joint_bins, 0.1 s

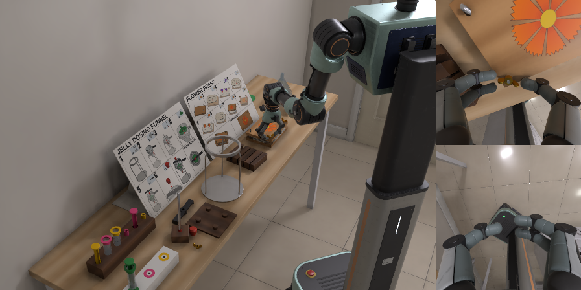R joints -31 42 111 37 -75 154, 272 -391 107, 1 2 -100, -76 -64 -2, 19, tips 0 -18 129, 12 17 130, -12 18 131. L joints 10 0 72 0 -83 102, 467 234 47, 0 0 -100, 20 -98 0, 36, tips 0 27 129, 12 -26 130, -12 -26 130. Torso joints 914. Base. Camera -1192 1030 1229, 79 -26 -56, -31 -95 1

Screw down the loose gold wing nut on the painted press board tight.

128 128 128 128 128 128 38 128 128 128 128 128 128 128 128 128 129 128 128 128 128 170 54 128 127 128 128 129 128 128 129 128 128 128 128 128
